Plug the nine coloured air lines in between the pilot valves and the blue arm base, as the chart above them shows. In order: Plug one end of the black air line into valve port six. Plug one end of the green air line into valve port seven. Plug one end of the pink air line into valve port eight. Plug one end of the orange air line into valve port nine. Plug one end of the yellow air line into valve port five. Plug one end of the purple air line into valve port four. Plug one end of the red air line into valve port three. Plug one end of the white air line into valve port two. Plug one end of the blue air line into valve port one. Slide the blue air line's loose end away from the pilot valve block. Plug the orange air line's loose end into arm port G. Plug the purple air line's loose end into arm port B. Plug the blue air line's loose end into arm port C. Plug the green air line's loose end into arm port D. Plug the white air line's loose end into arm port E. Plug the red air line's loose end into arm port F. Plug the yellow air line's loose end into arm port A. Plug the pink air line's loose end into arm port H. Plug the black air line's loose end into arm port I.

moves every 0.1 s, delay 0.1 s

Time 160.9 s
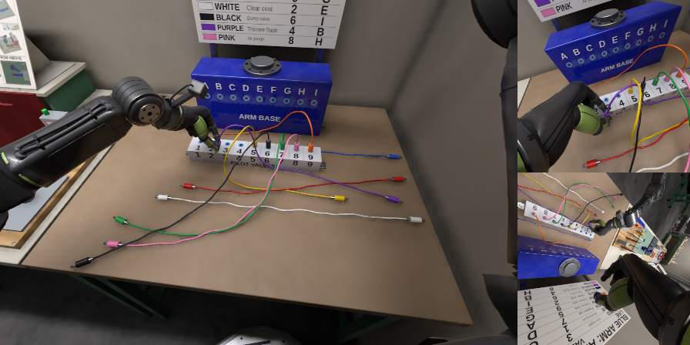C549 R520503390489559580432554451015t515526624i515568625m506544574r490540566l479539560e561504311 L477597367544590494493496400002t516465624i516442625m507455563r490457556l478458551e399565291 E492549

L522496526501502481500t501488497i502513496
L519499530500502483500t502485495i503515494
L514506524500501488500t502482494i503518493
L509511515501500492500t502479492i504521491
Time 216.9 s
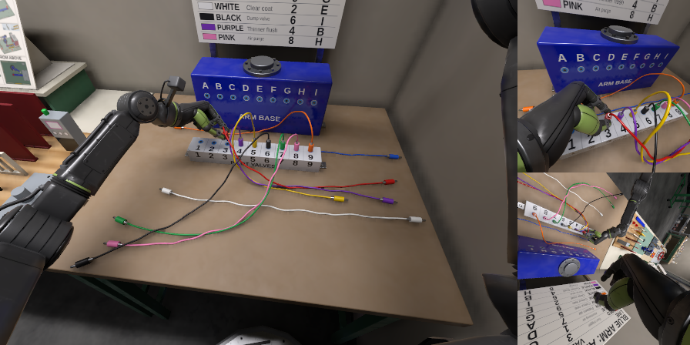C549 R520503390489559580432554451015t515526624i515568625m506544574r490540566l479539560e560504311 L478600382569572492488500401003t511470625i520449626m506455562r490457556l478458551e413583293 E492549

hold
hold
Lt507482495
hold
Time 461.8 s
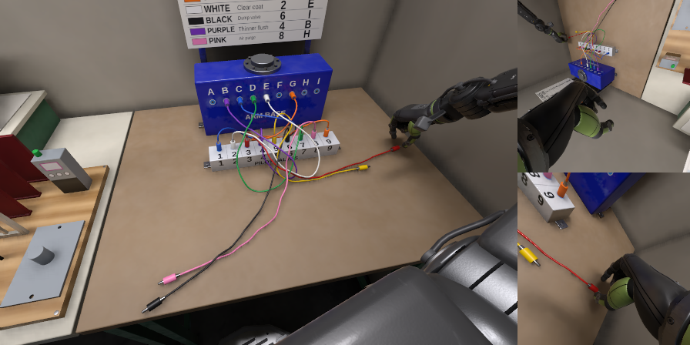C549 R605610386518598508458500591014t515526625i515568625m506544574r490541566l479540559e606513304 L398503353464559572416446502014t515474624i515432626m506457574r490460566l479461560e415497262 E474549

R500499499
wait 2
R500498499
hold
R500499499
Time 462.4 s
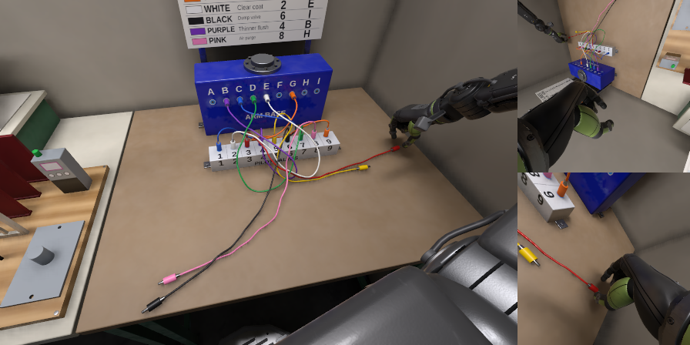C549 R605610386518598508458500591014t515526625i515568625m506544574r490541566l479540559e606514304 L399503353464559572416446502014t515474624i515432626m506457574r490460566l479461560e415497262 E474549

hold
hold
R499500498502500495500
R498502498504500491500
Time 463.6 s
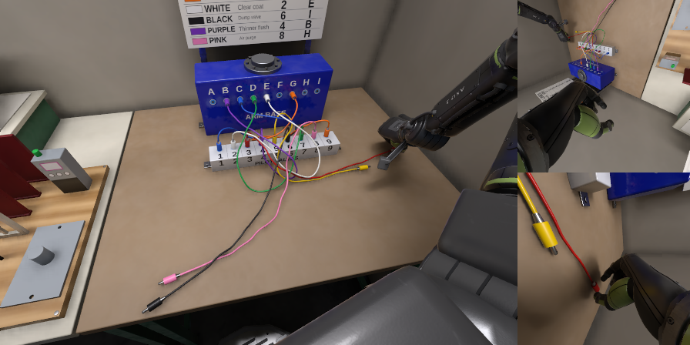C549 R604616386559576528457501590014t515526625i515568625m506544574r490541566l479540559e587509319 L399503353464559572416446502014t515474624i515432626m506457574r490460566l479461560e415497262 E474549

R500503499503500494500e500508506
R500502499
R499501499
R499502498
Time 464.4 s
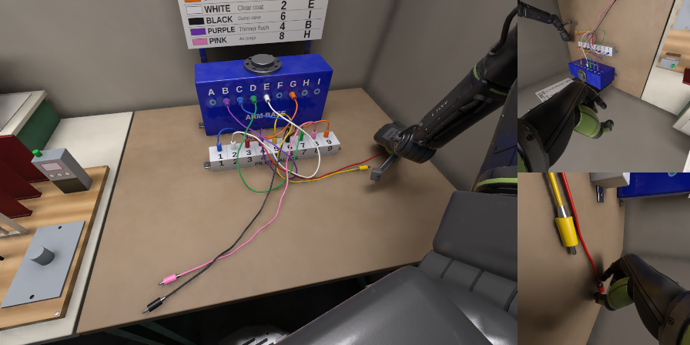C549 R605620386565570530457500590014t515526625i515567625m506544574r490541566l479540559e586514323 L399503353464559572416446502014t515474624i515432626m506457574r490460566l479461560e415497262 E474549

hold
Rt500505500i500496500
hold
Rt500506500
R500499499t500505500i500496500
Rt500505500i500496500
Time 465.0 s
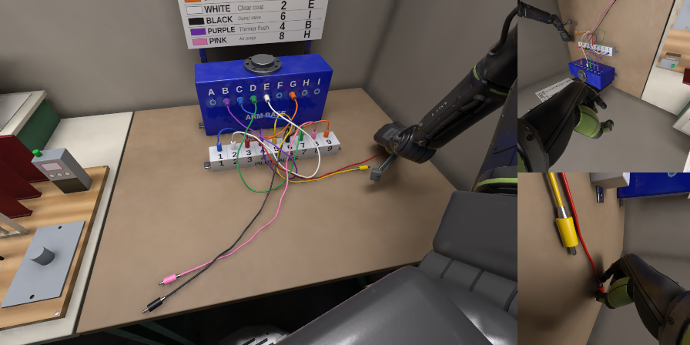C549 R605620386565570530457500590008t515531625i515565625m506544574r490541566l479540559e586514323 L399503353464559572416446502014t515474624i515432626m506457574r490460566l479461560e415497262 E474549

Rt500505500i500496500
Rt500505500i501495500
Ri501494500
Rt501510497i502490497m500500499r500500499
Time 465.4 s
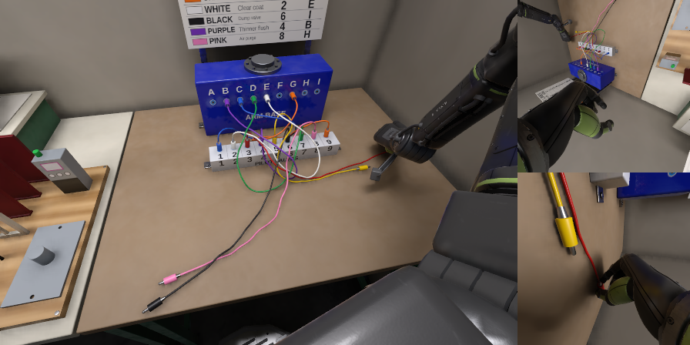C549 R605620387565570531457500590002t515536625i515562626m506544574r490541566l479540559e587514323 L399503353464559572416446502014t515474624i515432626m506457574r490460566l479461560e415497262 E474549

Rt502520492i503480492m500500497r500500497l500500498
Rt503528486i505473486
Ri505473487m500500497r500500497l500500497
Rt503528487i505472487m500500497r500500497
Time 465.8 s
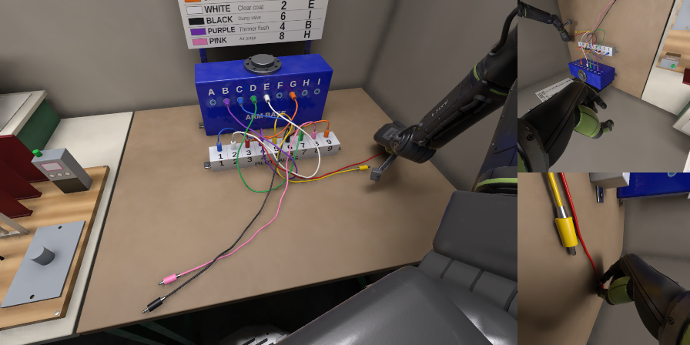C549 R605620387565570531457500590000t515538624i515560625m507544572r490541564l479540558e587514323 L399503353464559572416446502014t515474624i515432626m506457574r490460566l479461560e415497262 E474549

Rt504527488m500500497r500500497l501501498
Rm500500497r500500497l501501498
hold
Rm500500497r500500497l500500498
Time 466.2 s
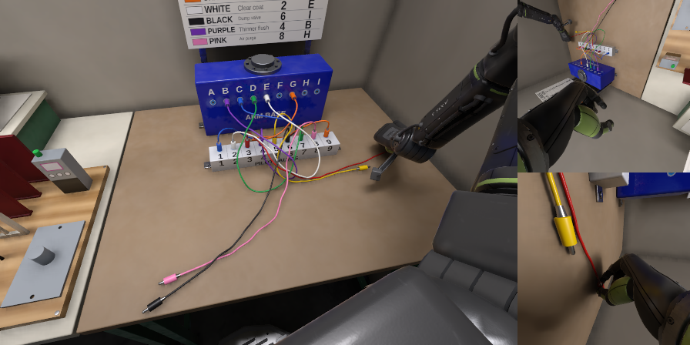C549 R605619387565570531457500590000t514538624i517560625m507544568r490541560l479541554e587514323 L399503353464559572416446502014t515474624i515432626m506457574r490460566l479461560e415497262 E474549

Rt502514495i501485495m500500499r500500499l500500499
R499498498t499500500i500499500m500500501r500500501l500500501
R499497498t500498500i500502500
R499496499t500496500i501504500
Rt501490500i500508500m500500502r500500502l500500502
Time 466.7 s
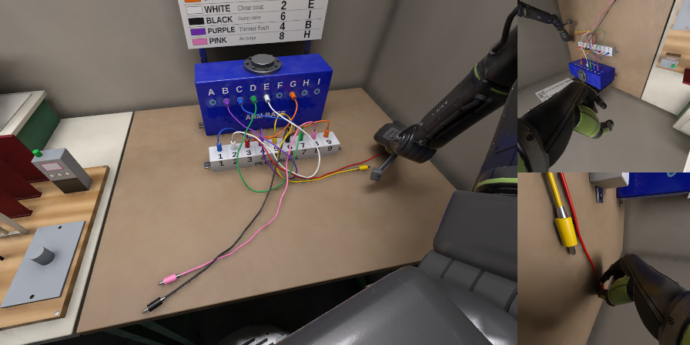C549 R605619386565570530457500590002t514536624i516562626m507544568r490541560l479541554e586514322 L399503353464559572416446502014t515474624i515432626m506457574r490460566l479461560e415497262 E474549

Rt501490500i499508500m500500502l500499503
R499501499t501493500i499502500m500500502r500500503l500498503
R499504499m500500504l500499503
R499505498m500499504r500500502
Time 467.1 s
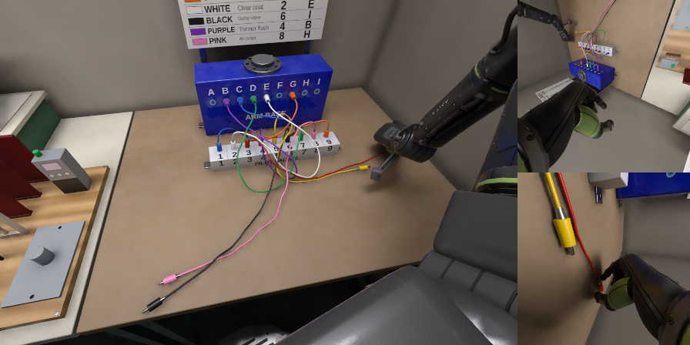C549 R604619386565570530457500590015t515527624i516570626m507544570r490540562l479539557e586514323 L399503353464559572416446502014t515474624i515432626m506457574r490460566l479461560e415497262 E474549

Ri500499500r500500502
hold
R501503498r500500502
Ri501499500
R501502498
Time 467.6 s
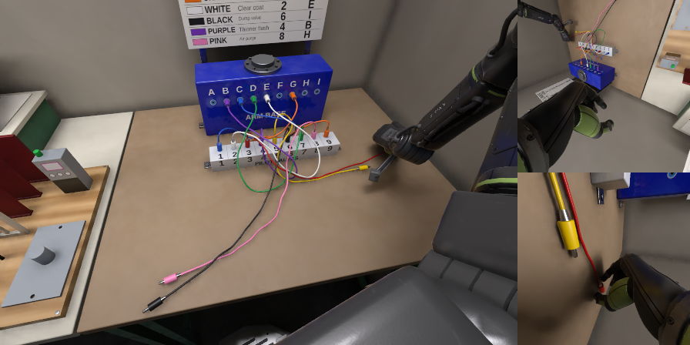C549 R604620387565569531457500590014t514526624i515568625m507543574r491540566l478539559e587515323 L399503354464559572416446502014t515474624i515432626m506457574r490460566l479461560e415497262 E474549

R501500497
R501499497t501504500i501494500
hold
Rt500504500
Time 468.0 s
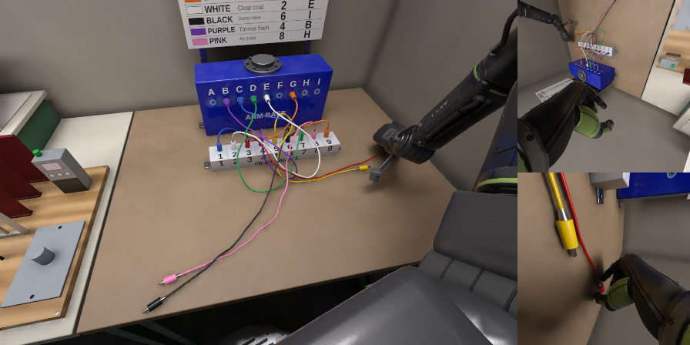C549 R604620387565570531457500590012t515528624i515566626m507543574r490540566l478539559e587514323 L399503354464559572416446502014t515474624i515432626m506457574r490460566l479461560e415497262 E474549

Rt500503500i501493499
R500500498t500503500i501493499
Rt500503500i501494500
Rt500503500i501495500
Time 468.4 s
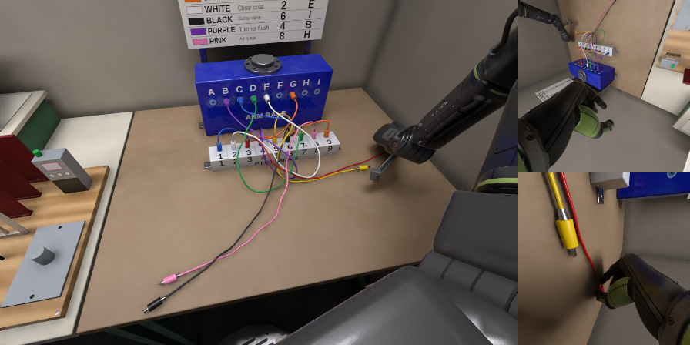C549 R604620387565570531457500590005t515532624i516560625m507543574r490540566l478539559e587514323 L399503353464559572416446502014t515474624i515432626m506457574r490460566l479461560e415497262 E474549

Rt500504500i501494500
Rt500505499i501493498r500500499
Rt501515495i503483493m500501498r500500497l501500498
Rt503525490i505474487m500500497
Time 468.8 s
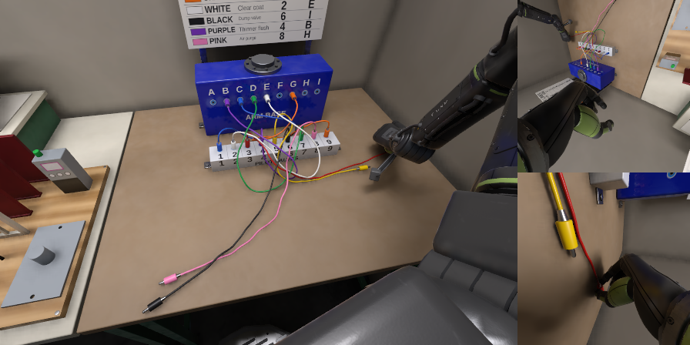C549 R604620387565570531457500590002t515533624i516558626m507543574r491540566l478539559e587514323 L399503353464559572416446502014t515474624i515432626m506457574r490460566l479461560e415497262 E474549

Rt503526488i505473486m500500497r500500497l501500497
Rt504527488i506472486m500500497r499500497
Rm500500497l500500498
Rm500500497r500500497l500500498
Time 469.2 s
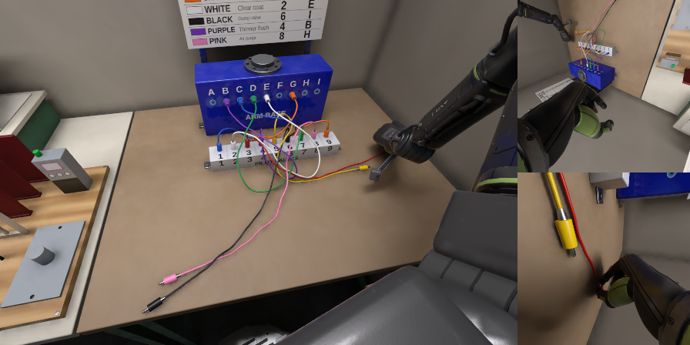C549 R604620387565570531457500590000t515535624i516557625m507544570r490540562l479539556e587514323 L399503353464559572416446502014t515474624i515432626m506457574r490460566l479461560e415497262 E474549

Rt504526489m500500497l500501498
Rm500500497r500501497l500501498
R500498498
R500493498m500500497r500501498l500501498
R500485498t504523491i505476489r500501498
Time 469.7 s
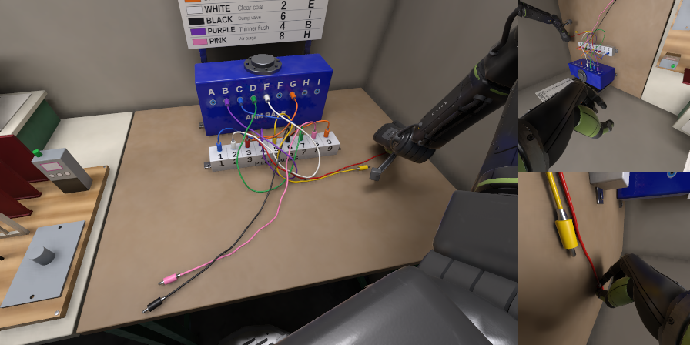C549 R604619386565570530457501590000t515535624i516557625m507544566r490541558l478540553e587514322 L399503353464559572416446502014t515474624i515432626m506457574r490460566l479461560e415497262 E474549

R498476498500499500500t502515495i503484494m500501498l500501498
R495473497500496500500t502511497i502487496m500501498e506482483
R490473497500491500500i502487495r499501499e510483479
R486476496500487500500t502512496e512485478
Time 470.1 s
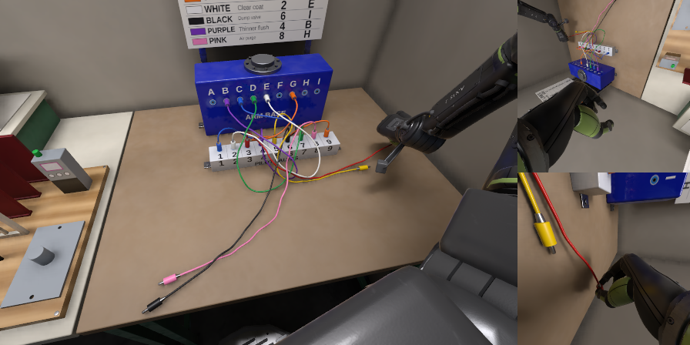C549 R603610386563570533453500588002t515534624i516557626m507545563r490542557l478541551e587507318 L398503353464559572416446502014t515474624i515432626m506457574r490460566l479461560e415497262 E474549

R483477496500484500500t502513496e515488477
R481479496500482500500e518491476
R481480496500481500500e520494474
R481479495500481500500t502516494i503485494e522498473
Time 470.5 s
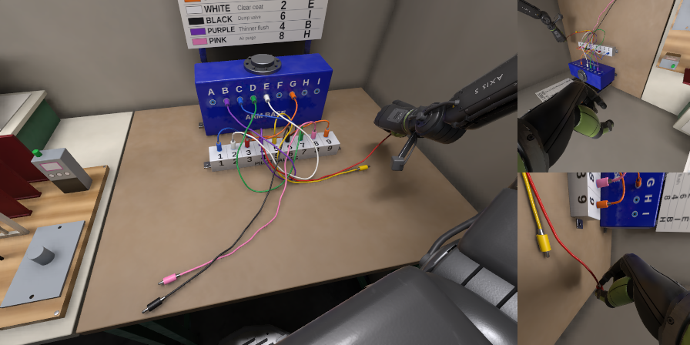C549 R595601385553570548433500574002t516534624i516557625m507545562r490542556l478542551e594502308 L399503353464559572416446502014t515474624i515432626m506457574r490460566l479461560e415497262 E474549

R481479495500481501500t502519493i503482493e525502471
R480480496500482501500t503521492i504479491e526508472
R478481498500482500500t503524491i505477490
R471481500500481500500t503526489i505474487
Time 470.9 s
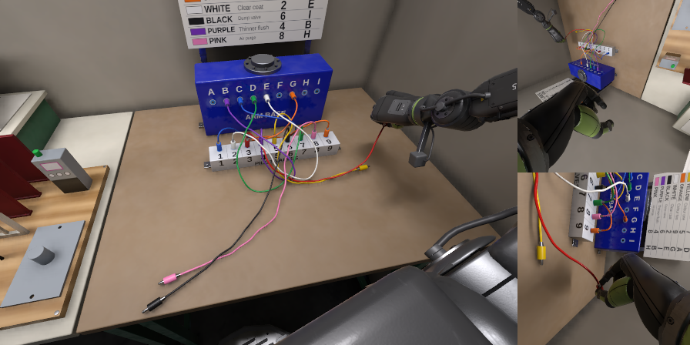C549 R586592384538570561415500553001t516534624i516557625m507545562r490542556l478542551e603502296 L399503353464559572416446502014t515474624i515432626m506457574r490460566l479461560e415497262 E474549

R464482503500481500500t503527489i505473487
R458484505500482500500t503527488
R454485506500482500500
R452486507500481501500
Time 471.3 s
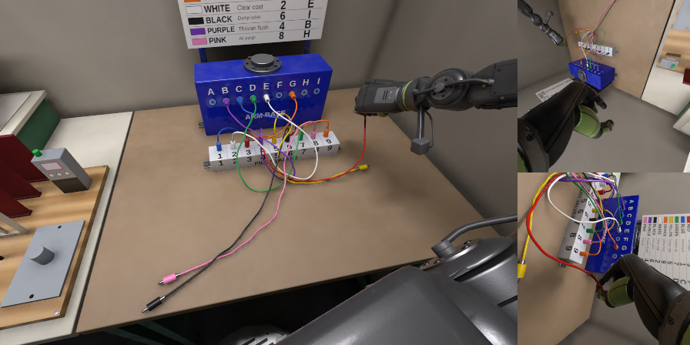C549 R569585387521570569404501528001t515535624i517557626m507545562r490542556l478542551e611509291 L399503354464559572416446502014t515474624i515432626m506457574r490460566l479461560e415497263 E474549

R452486507500481501500
R453485507501481500500
R453485507501482500500
R455488508500484501500e491519528
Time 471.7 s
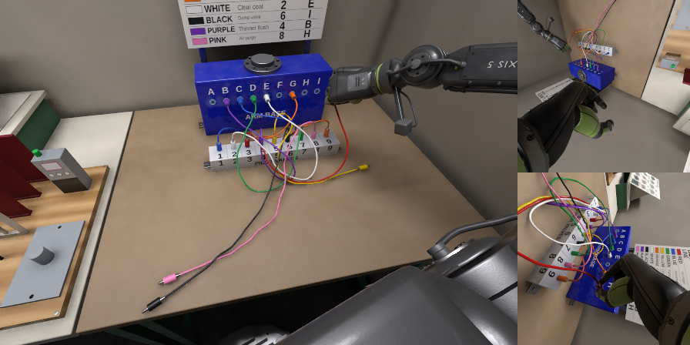C549 R548580390501569572400501500000t515535624i517557626m507545562r490542556l478542551e613519298 L399503353464559572416446502014t515474624i515432626m506457574r490460566l479461560e415497262 E474549

R457494510500486501500e482506530
R458501512501489501500
R458510515
R464517517500498501500t505526489
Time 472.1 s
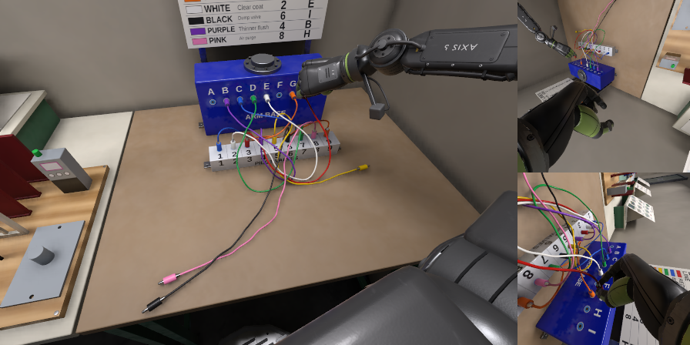C549 R530579395487569571402501482000t515535624i517557626m507545562r490542556l478542551e606523310 L399503353464559572416446502014t515474624i515432626m506457574r490460566l479461560e415497262 E474549

R474521515
R486519511
R494512506501500500500
R498506502t504524490i504475488
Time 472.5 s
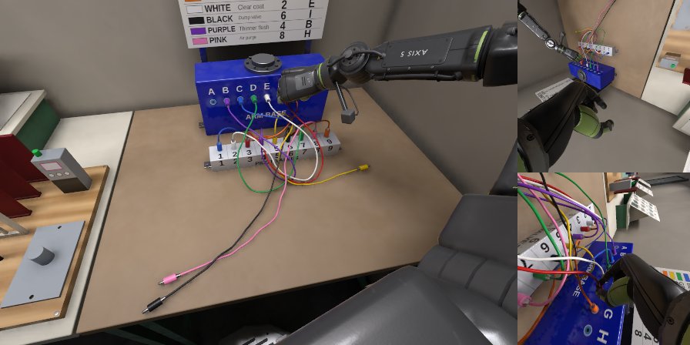C549 R520587401487570570402500481001t516535624i517557626m507545562r490542556l478542551e597525320 L399503353464559572416446502014t515474624i515432626m506457574r490460566l479461560e416497262 E474549

Rt503516495i502483493r500501499
Rt503511496i502487495
Ri502487495
R499499499
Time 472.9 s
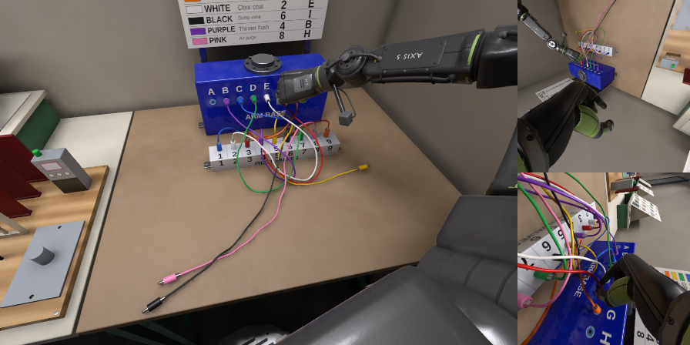C549 R520589402486569571402500481002t517534624i516557626m507545562r490543556l478542551e596526322 L399503353464559572416446502014t515474624i515432626m506457574r490460566l479461560e415497262 E474549

Rt501513496
hold
R499498499
R497499501
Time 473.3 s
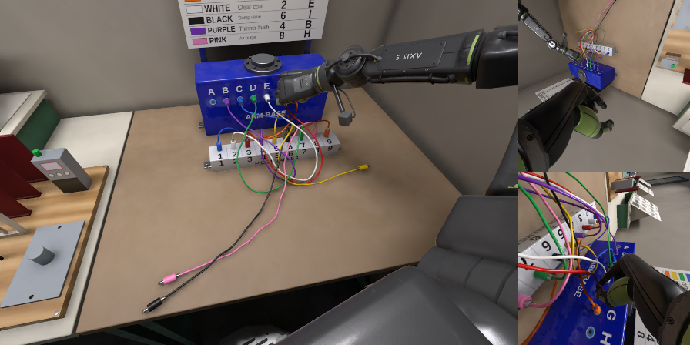C549 R520589402487569571402500481002t517534624i516556625m507545562r490543555l478542551e596526322 L399503353464559572416446502014t515474624i515432626m506457574r490460566l479461560e415497262 E474549

R495499503500499500500
R495500503
R496499502
hold
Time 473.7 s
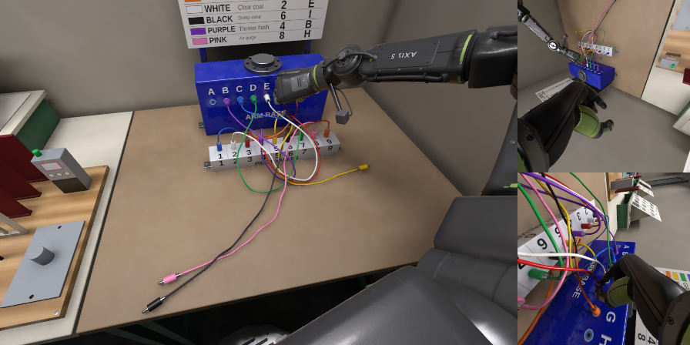C549 R518589404486570570402500480002t517534624i516556625m507545562r490543555l478542551e595527323 L399503353464559572416446502014t515474624i515432626m506457574r490460566l479461560e415497262 E474549

R499498499
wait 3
R500498499
R500497500
R499497501
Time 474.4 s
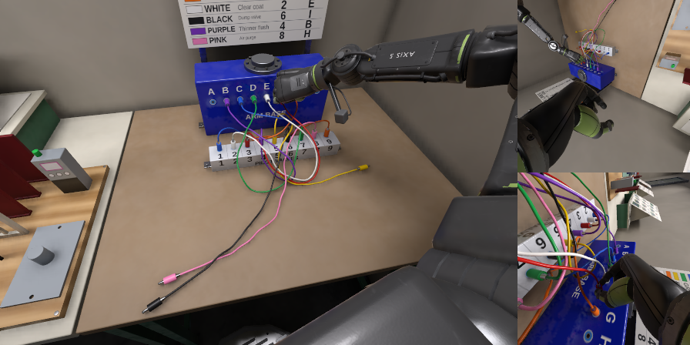C549 R518589404486570570402500480002t517534624i516556625m507545562r490543555l478542551e594527324 L399503353464559572416446502014t515474624i515432626m506457574r490460566l479461560e415497262 E474549

Rt500513496
R499498501
R499498502
R499498503
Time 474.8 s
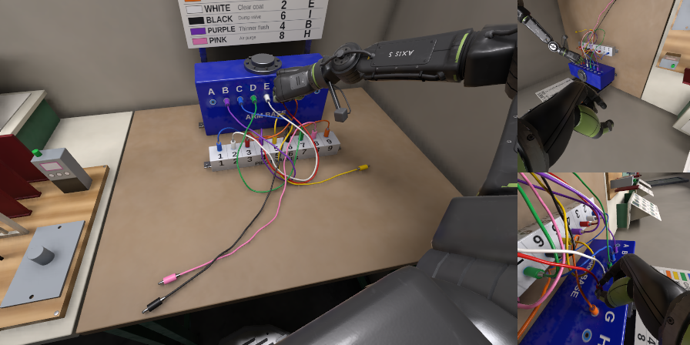C549 R518588405486570570402500480002t516534624i516556625m507545562r490543555l478542551e593527324 L399503353464559572416446502014t515474624i515432626m506457574r490460566l479461560e415497262 E474549

R499499503
hold
R500498501501500500500t500515495i502487495
Rt501518494i503484494
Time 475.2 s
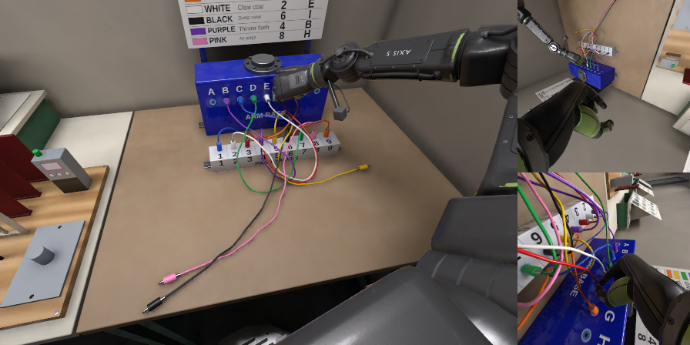C549 R518589407486570570402500480002t516534624i516556625m507545562r490543555l478542551e593528325 L399503353464559572416446502014t515474624i515432626m506457574r490460566l479461560e415497262 E474549

Rt501520493i503482493
R499499501t501524491i504478490
R499498505t502526489i505474487
R499498509t502527489i505473487
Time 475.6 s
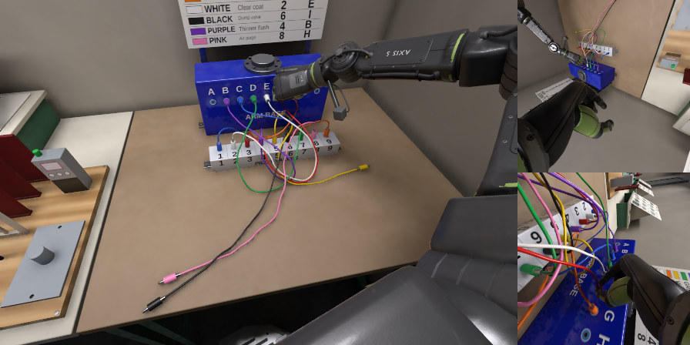C549 R517589407486569571402500480000t516535624i516556625m507545562r490543555l478542551e593528325 L399503353464559572416446502014t515474624i515432626m506457574r490460566l479461560e415497262 E474549

R500498510
R500497510
R501497510
R502498510
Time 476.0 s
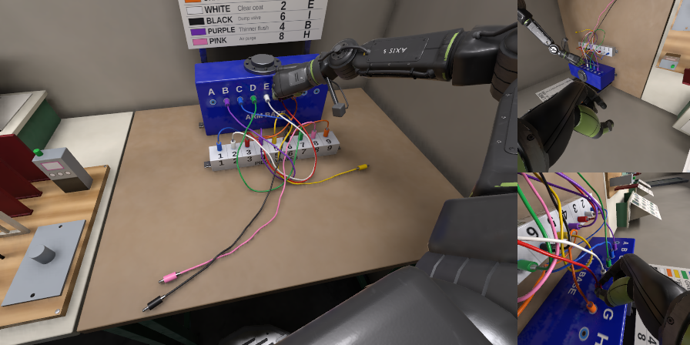C549 R517588410485570570402500479000t518536624i517556625m507545562r490543555l478542551e591529327 L399503354464559572416446502014t515474624i515432626m506457574r490460566l479461560e415497263 E474549

R502499508
R503499507t499525488
R502500507
R501500507
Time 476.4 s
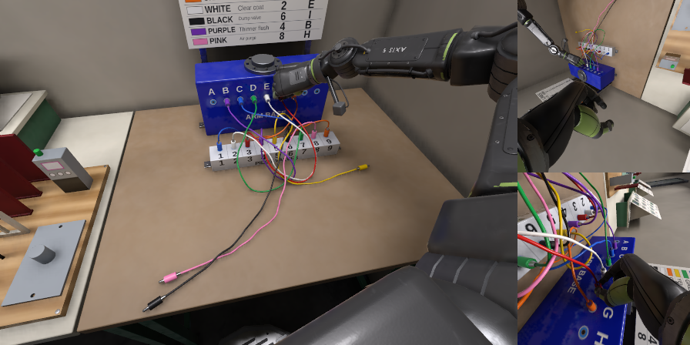C549 R518588411485570570402500479000t519537624i517557626m507545562r490543555l478542551e591530328 L399503354464559572416446502014t515474624i515432626m506457574r490460566l479461560e416498263 E474549

R500500507
R500499507t498524490i505472486
R501498507
R502498507
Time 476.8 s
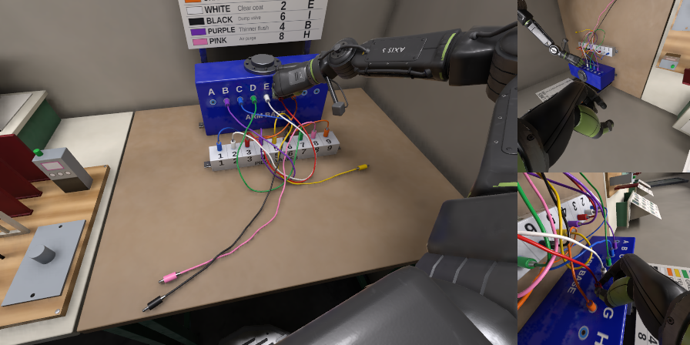C549 R517588411485570570402500479000t519536623i516556625m507545562r490543555l478542551e590530328 L399503354464559572416446502014t515474624i515432626m506457574r490460566l479461560e415497263 E474549

Rt501519491
R501503499t501514495i503483492m500500501r500500501
R501504493t499496502i499502501m499499512r500497511l501497509
R500505487t500506499i501492497m499499510r500497508l501498507
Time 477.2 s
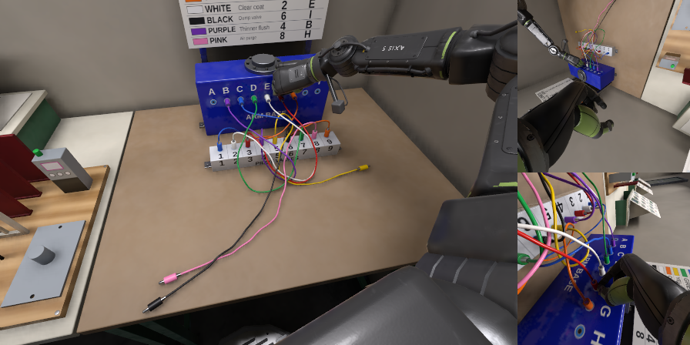C549 R517587412485569571402500480000t516542622i517551624m507545563r490543556l478541551e590529327 L399503354464559572416447502014t515474624i515432626m506457574r490460566l479461560e416497263 E474549

R500505489t500499502i499504501m499500509r500498508l501499507
R500503494t501501502
R500502496t503503499i501495498m500500501r500500501
Rm500500499r500501499l500500499
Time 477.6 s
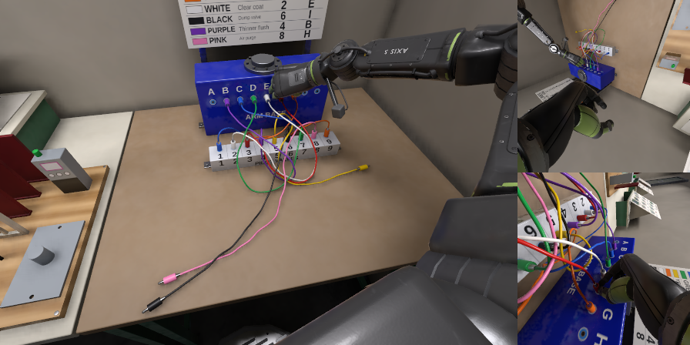C549 R517588409486569571402500480000t512541624i516555625m506544574r490540566l479539559e592528326 L399503353464559572416446502014t515474624i515432626m506457574r490460566l479461560e415497262 E474549

Rt504505498i501492498m500500497r500501498l500500498
R500500498r500500497
R500498498r500500498
R500496499l500500499
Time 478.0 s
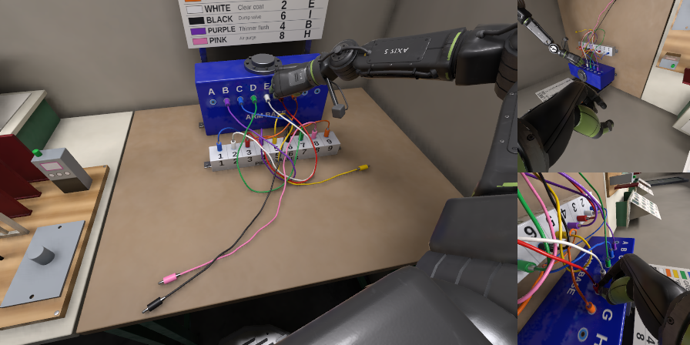C549 R517588409486569571402500480000t512541623i517552625m506544571r490540563l479539557e592528326 L399503353464559572416446502014t515474624i515432626m506457574r490460566l479461560e415497262 E474549

R500494498t503504499
R501491494t502500500i500500499
R501488489t502491501i499509501m500500502r500500502l500500502
R503482484500501500500t502486501i499515501
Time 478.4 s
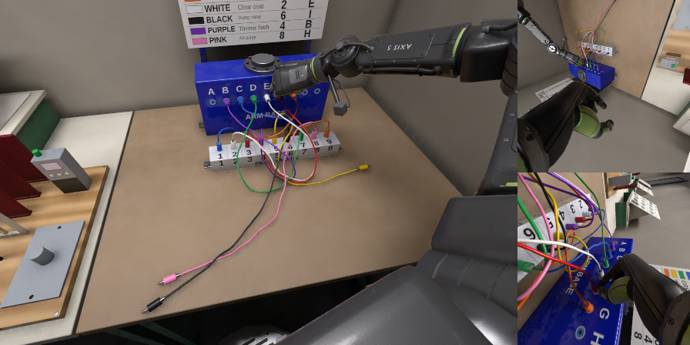C549 R518585407486569571402500480000t513540624i517552625m506544571r490541563l478539557e592527325 L399503353464559572416446502014t515474624i515432626m506457574r490460566l479461560e415497262 E474549

R506479479499502501500t501487501i499514501m500500502r500500502
R510482478498506502500t500492500i499508500m500500502r500500502l501500501
R514489480496511502500
R517496483494515503500
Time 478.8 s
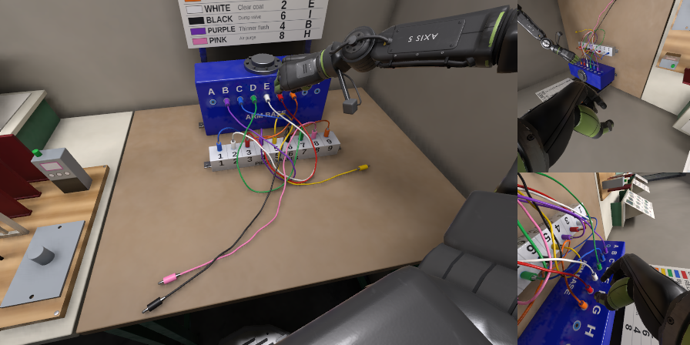C549 R521579399489570570401498486013t515527624i515567625m506544574r490540566l479539559e596520319 L399503353464559572416446502014t515474624i515432626m506457574r490460566l479461560e415497262 E474549

R520500484494517504500
R521501485494518504500
R521499485493518504500
R521499485493518504500
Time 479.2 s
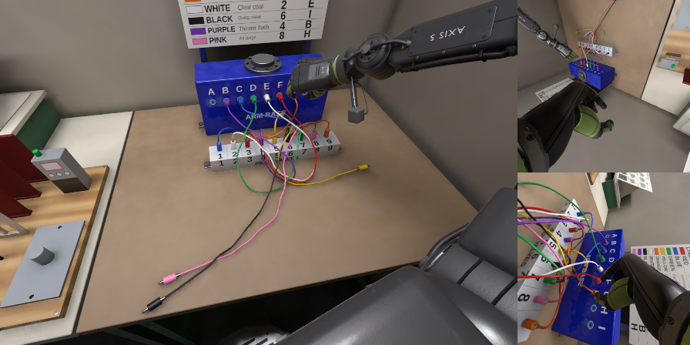C549 R530579393501576565401492512014t515526624i515567625m506544575r490540566l479539559e597508311 L399503353464560572416446502014t515474624i515432626m506457574r490460566l479461560e415497262 E474549

R522498485494519503500
R522498486494519503500
R521497486494518504500
R521498486493518504500
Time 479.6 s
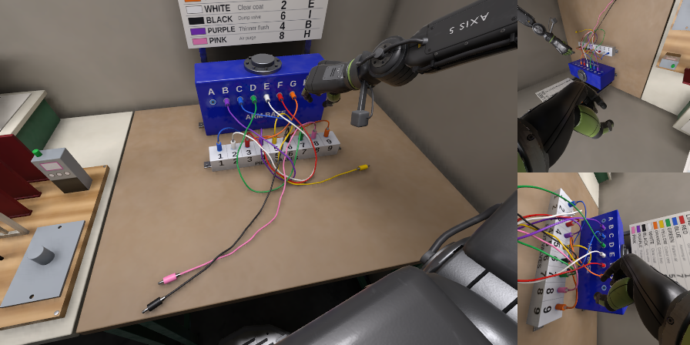C549 R541579387513583555409488539014t515526624i515567625m506544575r490540566l479539559e592497304 L399503353464559572416446502014t515474624i515432626m506457574r490460566l479461560e415497262 E474549

R522498486493518503500
R522498486494518503500
R521498486494518504500
R519498487494516504500
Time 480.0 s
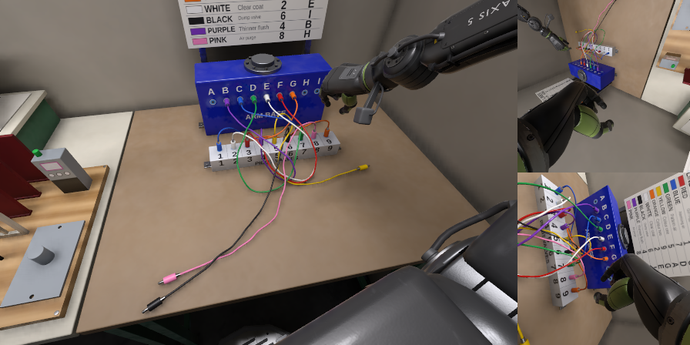C549 R551579381520588542423488563014t515526624i515567625m506544575r490540566l479539559e586489298 L399503353464559572416446502014t515474624i515432626m506457574r490460566l479461560e415497262 E474549

R516498489495514503500e495493492
R516500490495513502500e501497493
R518506488495515503500e502499496
R521514487494517504500e502501500
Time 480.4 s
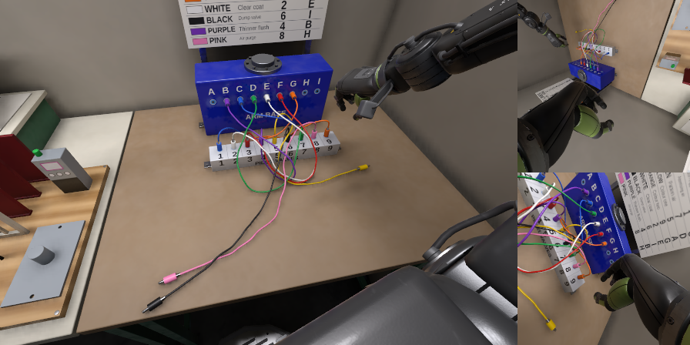C549 R558580376523592530439490578014t515526624i515567625m506544575r490540566l479539559e585486294 L399503353464559572416446502014t515474624i515432626m506457574r490460566l479461560e415497262 E474549

R522524486494518504500e511510506
R522533486494518504500e524521510
R523538486493518503500e529527512
R522538487494517503500e525528512
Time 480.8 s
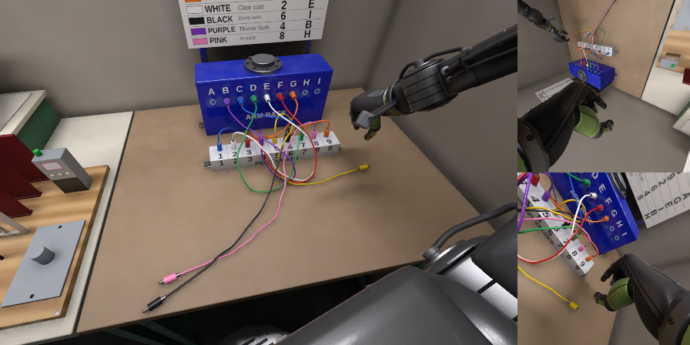C549 R568592371523596515462495592014t515526624i515567625m506544575r490540566l479539559e591490295 L399503354464559572416446502014t515474624i515432626m506457574r490460566l479461560e416497262 E474549

R517536489495513503500e521528512
R510531492497509502500e518527512
R505522495e513521509
R501512498e508514506
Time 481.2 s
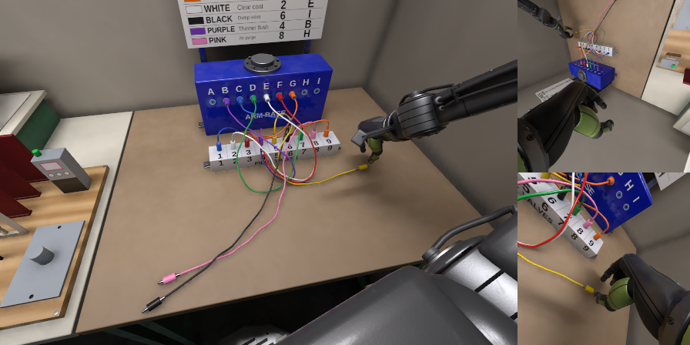C549 R574607366521598504479500598014t515526624i515567625m506544575r490540566l479539559e600502300 L399503353464559572416446502014t515474624i515432626m506457574r490460566l479461560e415497262 E474549

R499504499
R499500499
hold
hold
R499500499501499496500
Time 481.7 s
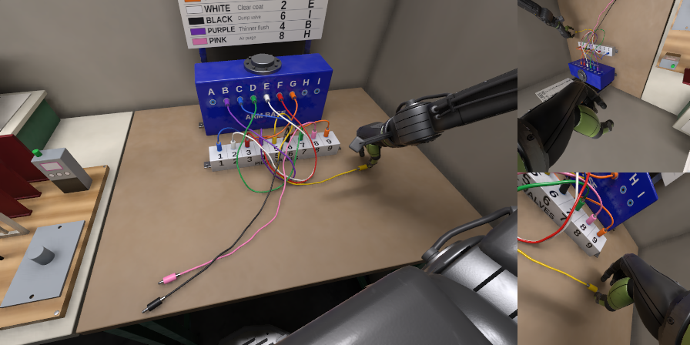C549 R574610366522598505479500598014t515526624i515567625m506544575r490540566l479539559e603506302 L399503353464559572416446502014t515474624i515432626m506457574r490460566l479461560e415497262 E474549

R498503499503497491500
R497506498504496487500
R496508499505495484500
R497508499505494482500e490513522
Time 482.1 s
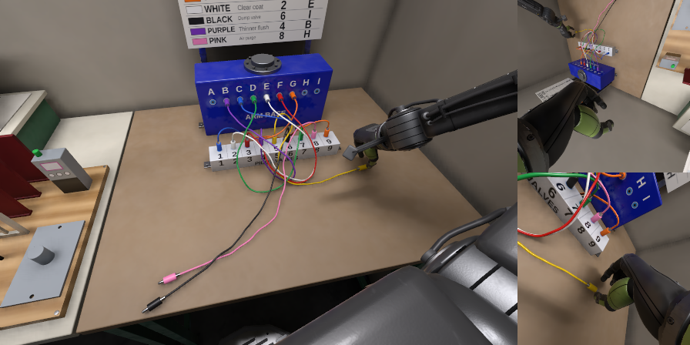C549 R574611367532594509476499597014t515526624i515567625m506544575r490540566l479539559e602508305 L399503353464559572416446502014t515474624i515432626m506457574r490460566l479461560e415497262 E474549

R497509498505494482500e486513525
R497509498506496482500e483515527
R497509498506498482500e480518529
R497508498505499485500e479516526
